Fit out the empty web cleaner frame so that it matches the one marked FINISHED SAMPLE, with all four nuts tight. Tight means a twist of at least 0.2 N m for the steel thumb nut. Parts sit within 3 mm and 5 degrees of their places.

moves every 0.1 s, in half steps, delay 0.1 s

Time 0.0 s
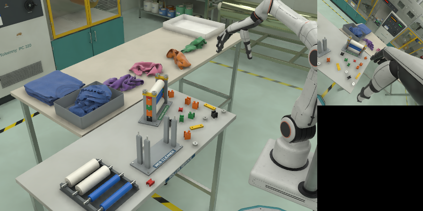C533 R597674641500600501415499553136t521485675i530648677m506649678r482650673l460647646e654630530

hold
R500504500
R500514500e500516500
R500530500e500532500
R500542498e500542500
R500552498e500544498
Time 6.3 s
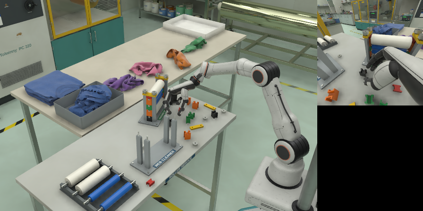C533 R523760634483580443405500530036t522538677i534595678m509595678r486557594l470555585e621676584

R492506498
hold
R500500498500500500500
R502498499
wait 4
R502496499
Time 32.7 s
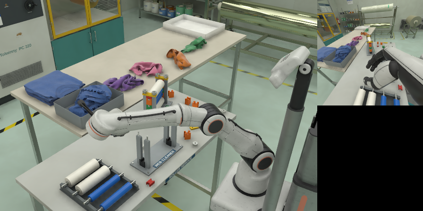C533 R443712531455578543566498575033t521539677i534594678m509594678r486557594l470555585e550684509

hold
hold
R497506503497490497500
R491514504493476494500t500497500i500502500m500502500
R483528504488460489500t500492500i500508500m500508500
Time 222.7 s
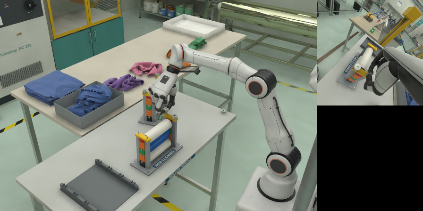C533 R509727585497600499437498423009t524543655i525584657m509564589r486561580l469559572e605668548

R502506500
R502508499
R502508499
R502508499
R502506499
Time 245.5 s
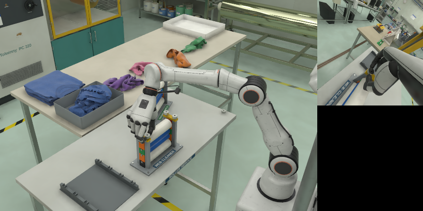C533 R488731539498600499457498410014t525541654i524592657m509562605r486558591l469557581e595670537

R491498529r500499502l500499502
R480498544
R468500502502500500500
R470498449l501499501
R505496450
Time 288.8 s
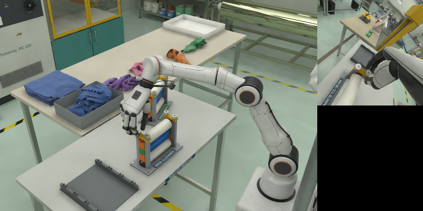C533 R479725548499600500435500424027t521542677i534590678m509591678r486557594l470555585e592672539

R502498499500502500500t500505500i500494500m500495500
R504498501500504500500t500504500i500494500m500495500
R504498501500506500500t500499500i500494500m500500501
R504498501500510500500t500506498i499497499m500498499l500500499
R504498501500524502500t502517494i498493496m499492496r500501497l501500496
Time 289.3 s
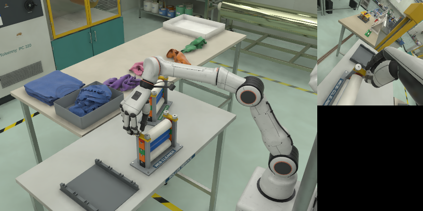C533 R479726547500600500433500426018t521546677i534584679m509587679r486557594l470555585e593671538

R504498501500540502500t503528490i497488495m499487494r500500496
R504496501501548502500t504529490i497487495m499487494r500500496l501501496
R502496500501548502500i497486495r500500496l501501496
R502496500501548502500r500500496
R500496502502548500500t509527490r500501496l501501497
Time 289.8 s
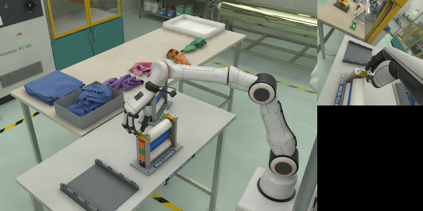C533 R479726547500600499410499457013t516550675i534582677m508586677r486557588l470557579e603666533

R500496502502548500500t512527491i497489496m500486494r500501496l500501497
R501494504503548503500
R501494504503550503500t516527491r499501496l500501497
R500496506504548501500t519527491m498484493l500501497
R500494508504530501500
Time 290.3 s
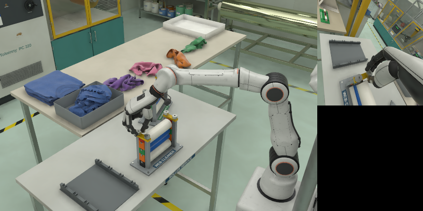C533 R479726546500600499400500499012t509550675i534580677m510588678r486558582l470558574e612662528

R500496506502512500500t522528490r500502498l500501498
R502496499i497485494m500492496
hold
R502496499502504500500t520528490m500493497r499502499
R501496496502520500500
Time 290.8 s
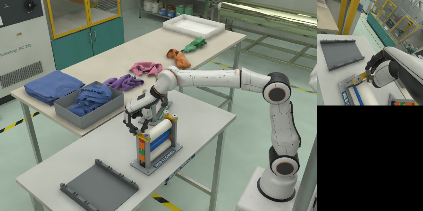C533 R479726548499600500400499508011t514550675i535583678m508581676r486560580l469559572e613661527

R501494494502538500500
R501494494502548500500t521528489i496484494
R501494496502546500500
R500496498502528500500
R500496500t513528489m500488494
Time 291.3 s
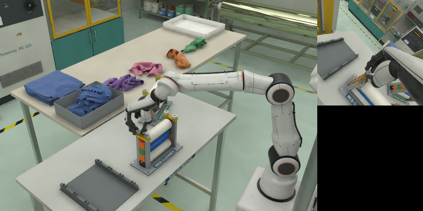C533 R479726547499600501408498540012t526551676i535582677m508585677r485561579l469559572e615661524

Rt499523492i496486495m500485494
hold
R503496503500504498500t497523492
R503496505499518498500
R504496507498534500500t496523491
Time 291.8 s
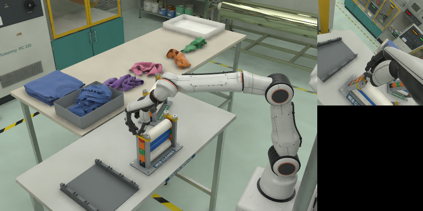C533 R479726546500600501410499544009t531553675i534580677m508585677r485561579l469559572e614661524

R504496507500540500500
R504498507500542498500
R506498510500542498500t498525491i497489496m500483493
R506498510502540499500
R508498510502526499500
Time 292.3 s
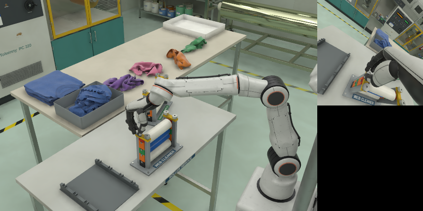C533 R478726546500600500431500572011t526551676i533578677m508588678r485561579l469559572e609662522

hold
Rt501527490i498492496m499482492
hold
R512498511500506498500
R513500514500524500500
R516502517500540500500t499527490
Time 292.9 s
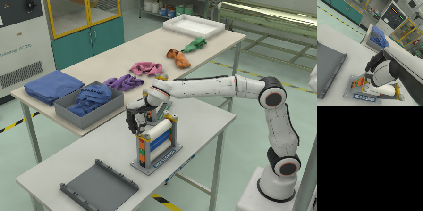C533 R478726546500600500437500577012t525550676i533579677m508588678r485561579l469559572e607663522

R514502516500548498500
R511502515501552496500t499528489i497488496m500486494
R511502513501552496500
R513502514501546496500
R515502512501530496500
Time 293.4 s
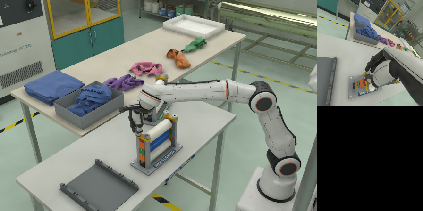C533 R478726547499600500473500596011t523549676i534578677m509586678r485561579l469559572e597668520

hold
hold
R506496501500500500500
hold
R507498504
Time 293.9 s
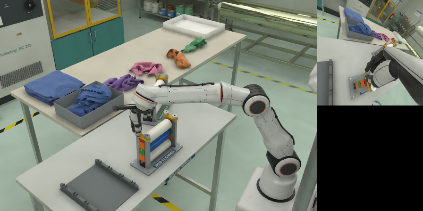C533 R478726547499600500484500599011t520549676i534577676m509587678r485561579l469559572e592670519

hold
R502498500500500500500
hold
R504498501
hold
R502498500500500500500
hold
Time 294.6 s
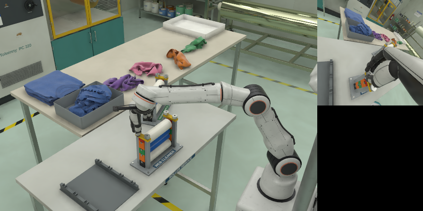C533 R478726546499600500483500599011t520550676i533577676m509587678r485561579l469559572e592670519

hold
Rr501500500l499500500
Rm499484493
Rt502515495i499496498m500491496
Rt500501500i500499500m500499500
Rt500499500i500501500m500501500
Rt500499500i500502500m500501500
Rt500498500i500502500m500502500
Rt500498500i500503500m500502500r499500500l501500500
Rt501496500i500509501m501503500r499498503l502498503
Rt501496500i500511501m501503499r500495505l501499504
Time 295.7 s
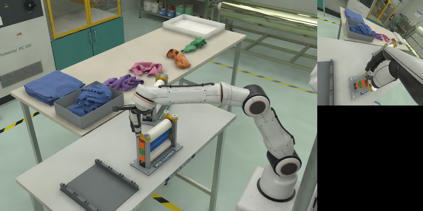C533 R477726546499600500483500599018t520546676i533581677m508591679r486561580l468559572e592670519

Rt501497500i500508501m501501499r500498508l501497508
Rm500498500r500499505l501499504
Rm500497500r500500504l502497505
Rr500500503l501498504
Rr500500503
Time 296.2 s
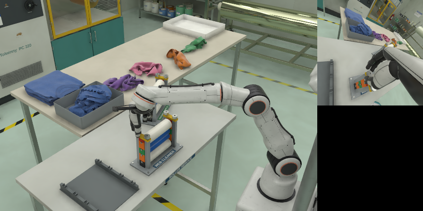C533 R477726546499600500483500599026t521543676i533590678m509591678r486557588l470555580e592670519

Rr500500503l500500502
Rr500500503l500501502
Rr500500503
R504496501t501498500i500502500m500501500
R511482507501498496500
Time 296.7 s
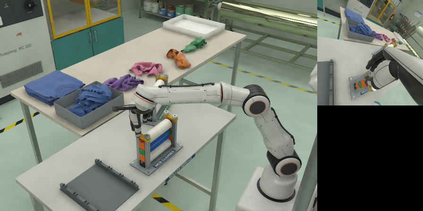C533 R477726546499600500483500599026t521543676i533590678m509591678r486557593l469555584e592670519

R519466513499492496500
R517468513499470498500
R511480507500448500500
R506492501500438500500
R504494501500436502500
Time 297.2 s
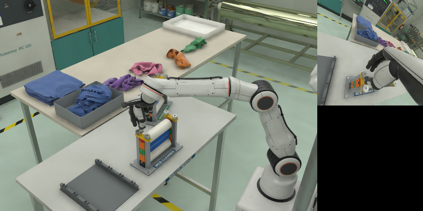C533 R480720548502600500457500590029t521541676i533592678m509592678r486557594l469555584e599667521

R504496501497434503500
R506496501497434503500
R506496501499438504500
R506496501499442504500
R506496501498444501500
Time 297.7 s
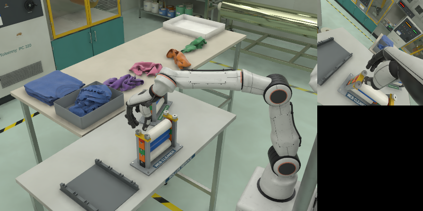C533 R481720549502600501413501550029t521541676i533592678m509592678r486557594l469555584e612662524

R505496503498448501500
R503496503497450503500
R504498501497452503500
R504498501498450501500
R504500501498450501500
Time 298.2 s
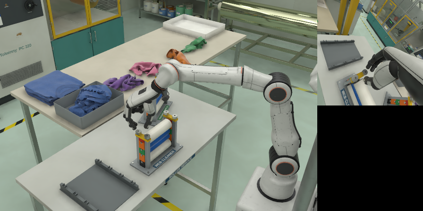C533 R481720549501600502400501504030t521541676i533592678m509592678r486557594l469555584e614661527

R503500503498448501500
R503502503498448501500
R504502501498450500500
R504504501498456500500
R504502501498466500500
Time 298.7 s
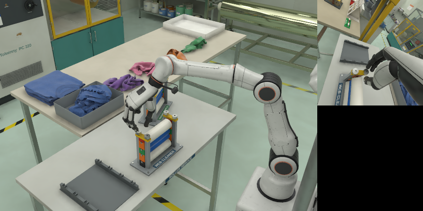C533 R481720549499600502410500457030t521541676i533592678m509592678r486557594l469555584e607664532

R504502501498478500500
R504500501498490500500
hold
R502498499
hold
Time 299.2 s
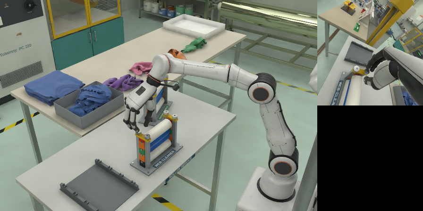C533 R482721550499600501416500445030t521541676i533592678m509592678r486557594l469555584e603666534

hold
R495496495498496500500
R487494488498494500500
R488496491498494500500
R497498495
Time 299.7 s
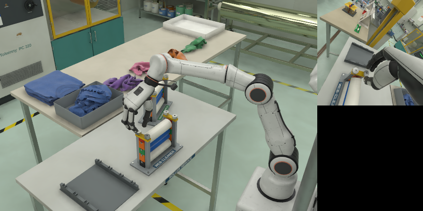C533 R479720548499600500418500443030t521541676i533592678m509592678r486557594l469555584e600667535

R502496500500500502500
hold
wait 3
R504498501
hold
R503498503
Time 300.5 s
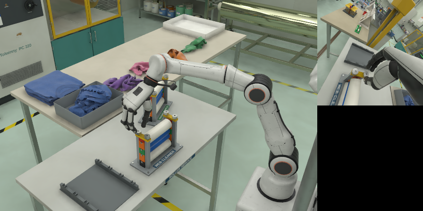C533 R479720547499600500418499442030t521541676i533592678m509592678r486557594l469555584e600667535

hold
hold
hold
R504510499
R504522499
R504526499
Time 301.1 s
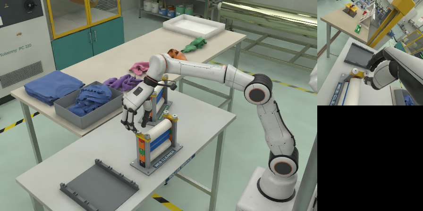C533 R479721548499600500418499442030t521541676i533592678m509592678r486557594l469555584e600667535

R502520499t500502500i500498500m500497500
R502508499500502502500t500504500i500496500m500495500
Rm500495500
R504496501500504500500t500503500i500496500m500495500
R504500501500506500500t500503500i500496500m500495500
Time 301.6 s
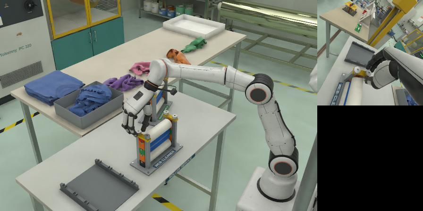C533 R479725547498600500418499443022t522544676i533589678m509587678r486557594l469555584e601667535

R504500501500506500500i500496500m500499499
R504498499500508500500t500503500i501500500m500500499
R504498501500524500500t500504499i500498499m500495498
R504498499502542500500t501515495i499493497m499489496r500500496l501501497
R502498499502550500500t503524492i497488496m499485495l501501496
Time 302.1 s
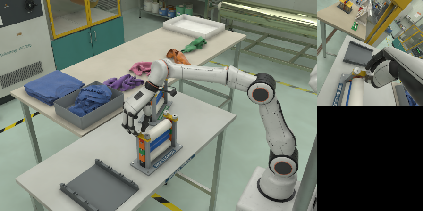C533 R479726548499600499412499452018t521547676i534586678m509586678r486557594l469555584e603665533

R502496499501552502500t505527490i497487495m499484493r500500496
R502496500501552502500i498488496r500500496l501501496
R502496500503548503500t509527491r500500496
R502496500504530501500i498490497m498482493r500501496l501501497
Rt511527490m498482492r500501496l500501497
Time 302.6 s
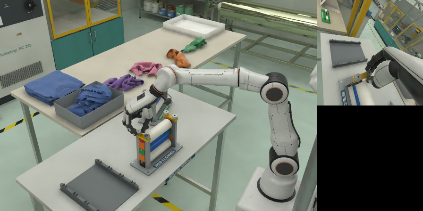C533 R479726547499600500400499497015t516548676i534582677m510586678r486557587l470557578e613662528

R501496502500502500500t511524492i498493498m499484493r500501496l500501497
R502496500t512527490i497490496m499485493r499501496l500501497
Rr499501497l500501497
R502496499500504500500r499501497
R502496500500520500500t512527490r500502498
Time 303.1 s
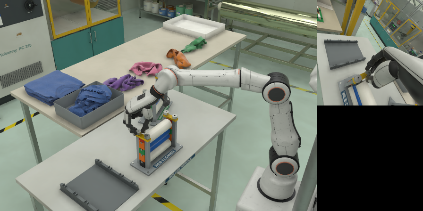C533 R479726547499600501400499501014t517548675i534583677m508584678r486559581l469559574e613661527

R502496500500538500500
R502496500502548500500
R502496500502550500500
R502496500502550500500
R501496502502546500500
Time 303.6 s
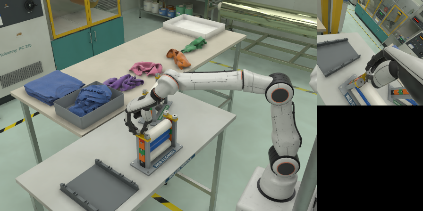C533 R479726547499600500406499533013t518549675i534582677m508585678r486560580l469559573e615661525

R501496504502530499500
Rt516526491m500482492r499501499
hold
R505496505500502500500
Rt518527490
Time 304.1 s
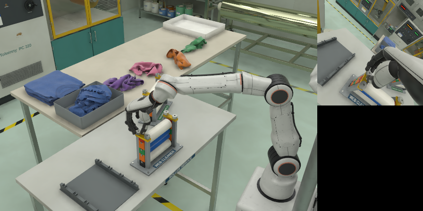C533 R479726546499600501414499552013t515549675i534581676m509586678r485561579l469559572e613661524

hold
R504498501500500500500
hold
Rt519527490m499481491
hold
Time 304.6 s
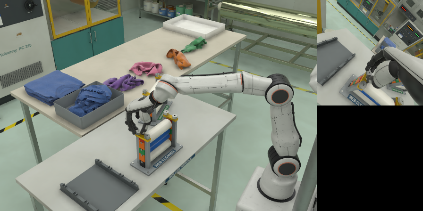C533 R479726546499600502414498550013t516549675i534581676m509586678r485561579l469559572e614661524

R502498500500500500500
hold
Rt503522492m498481491
Rt489513495i499492498m499484494
hold
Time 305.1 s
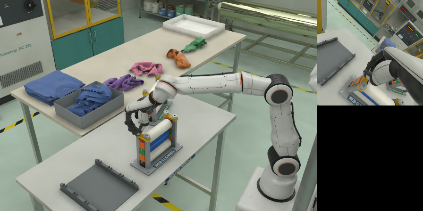C533 R478726546499600502413498550000t536562671i533579675m508584678r485561579l469559572e613661524

Rt494511496i499493498r501501500l499500500
Rt493504499i499498499m500489495r501499502l500499502
Rt491491503i500506501m500499498r501497509l500499505
Rt489482504i501512502m500505499r500497508l501497510
Rt488480505i501512502m500506500r500498511l501498506
Rt486482504m500505500r499499507
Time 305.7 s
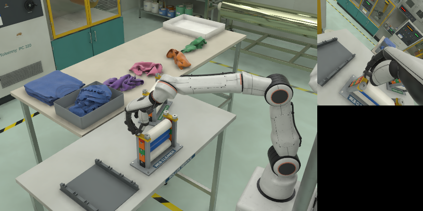C533 R478726546499600502414498550008t534556674i533584677m509587678r487558587l469557578e613661523

Rt491493501i500502500m500502500r499500503l501500502
Rt495498500i500499500r500500502
Rm500499500r500500501l500500503
Rl500500502
Rt501500500l501499502
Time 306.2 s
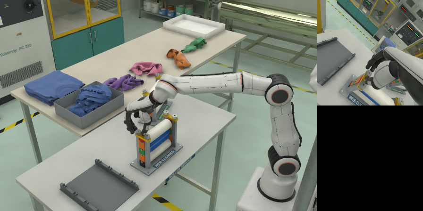C533 R479726546499600502414498550027t519542677i534590678m509591678r486557594l469556584e613661524

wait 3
Rt502500501
R502498499498506500500
hold
R502500500500504500500t502499500
hold
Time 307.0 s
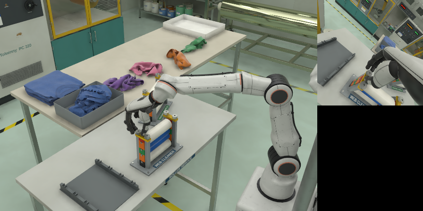C533 R479726546500600501415499553025t520543677i534590678m509590678r486557594l470555585e613661523

Rt502499500
R502496499500498500500t502497500i500502500m500502500
R506478501500494500500t502496500
R510462502500488500500
R513462499500472500500
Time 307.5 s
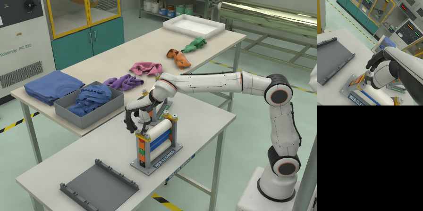C533 R479724546500600501414499550029t523541677i534592678m509592678r486557594l470555585e613661524

R516476494500458500500t499500500
R518488492498452501500
R518494492498452501500t499501500
R517496492498454501500t499501500
R517500492498454500500
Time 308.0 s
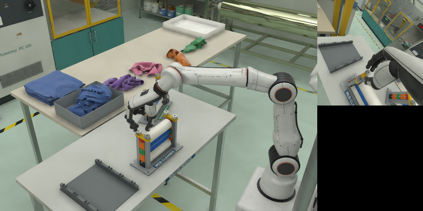C533 R483719544499600501401499513030t522540677i534592678m509592678r486557594l470555585e618660525

R517500492498452500500
R517500492498452500500
R518502492498450500500
R519502490496450499500
R517504492496454499500
